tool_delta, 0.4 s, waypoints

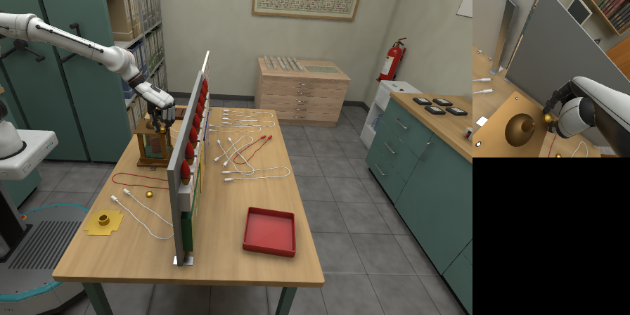R -273 559 997, -2 100 -9, 100 2 1, 0, tips 6 50 177, 35 80 178, 8 62 100, -14 57 89, -30 58 80. Base. Camera 753, 3 57 82, 100 -6 0

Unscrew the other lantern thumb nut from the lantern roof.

R499500501500500500503t497496500i504504500m500500499l500500500 B500500500
